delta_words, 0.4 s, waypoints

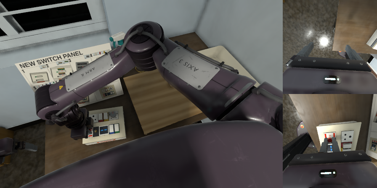R -235 598 153, 0 100 0, -16 0 99, 14. L -487 570 52, 0 100 0, 94 0 34, 110. Base. Head -20 60. Camera 697, 0 87 50, 100 0 0

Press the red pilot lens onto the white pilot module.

R left 5 down 4 tipaway 0 close 14 L right 1 away 1 tipaway 0 B500500500
